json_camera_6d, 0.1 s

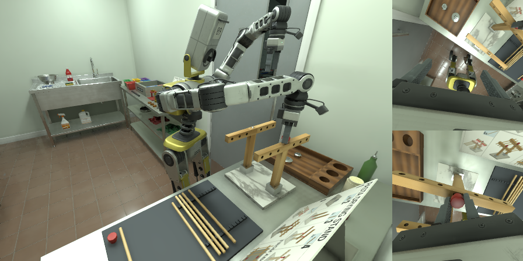R 337 29 677, -1 90 44, -50 38 -78, 28. L 349 -291 832, 0 90 44, -58 36 -73, 110. Base. Camera 602, 0 -90 -44
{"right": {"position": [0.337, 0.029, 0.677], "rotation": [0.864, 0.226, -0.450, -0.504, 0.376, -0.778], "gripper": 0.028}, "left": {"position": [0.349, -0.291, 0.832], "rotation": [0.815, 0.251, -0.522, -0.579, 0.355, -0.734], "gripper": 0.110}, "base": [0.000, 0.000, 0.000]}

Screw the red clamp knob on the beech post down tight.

{"right": {"position": [0.337, 0.029, 0.677], "rotation": [0.548, 0.372, -0.749, -0.836, 0.238, -0.494], "gripper": 0.000}, "left": {"position": [0.349, -0.291, 0.832], "rotation": [0.815, 0.251, -0.522, -0.579, 0.355, -0.734], "gripper": 0.110}, "base": [0.000, 0.000, 0.000]}
